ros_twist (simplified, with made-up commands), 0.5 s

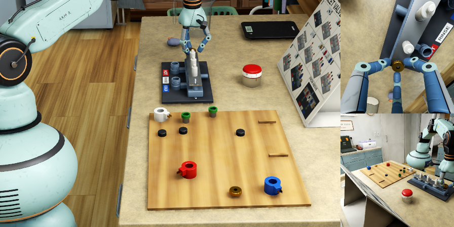R 472 -499 939, 0 0 -100, 14 99 0, 34, tips 0 -25 146, 21 12 147, -22 12 147. Base. Camera -1285 -414 1697, 87 0 -50, -1 -100 -2

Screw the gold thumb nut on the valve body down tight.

twist: {linear: {x: 0.000, y: 0.000, z: -0.001}, angular: {x: 0.00, y: 0.00, z: 0.44}}
gripper: {position: 0.034}
thumb: {thumb_x: 0.000, thumb_y: 0.000, thumb_z: 0.000}
index: {index_x: 0.000, index_y: 0.000, index_z: 0.000}
middle: {middle_x: 0.000, middle_y: 0.000, middle_z: 0.000}
cmd_vel: {linear: {x: 0.000, y: 0.000}, angular: {z: 0.000}}
